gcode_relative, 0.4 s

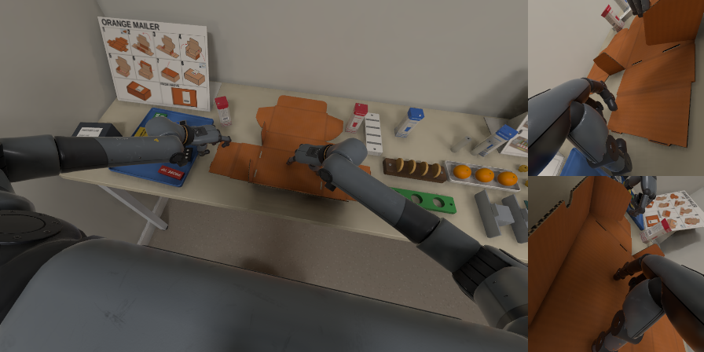R 549 -35 18, 26 -3 -96, 28 96 4, 67, tips 17 -11 121, 28 100 125, 6 44 75, -13 40 67. L 552 289 28, 22 0 -97, -66 74 -15, 28, tips 17 -15 108, 27 -76 109, 6 -44 75, -13 -40 67. Base. Camera 111 14 672, 49 10 -87, 21 -98 0

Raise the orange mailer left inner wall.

T1 G91 G1 X0.0 Y0.0 Z0.0 A0.0 B0.0 C0.0 S51.6
T2 G91 G1 X-0.4 Y1.1 Z-0.4 A0.0 B0.0 C0.0 S28.5
